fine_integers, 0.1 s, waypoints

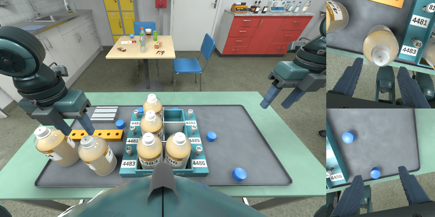R 385 -334 276, 0 0 -100, 0 -100 0, 54. L 314 230 245, 0 0 -100, 1 -100 0, 54. Base. Head 0 45. Camera 111 0 531, 71 0 -71, 0 -100 0
38474,-33375,27578,-31404,-74,47,5443,31375,22988,24488,31407,132,-17,5387,0,0,0,-14,7846

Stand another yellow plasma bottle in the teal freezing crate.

38490,-33332,27591,-31415,-26,35,5443,31375,22988,23788,31422,-9,-9,5387,-29,-6,-2,-10,7846
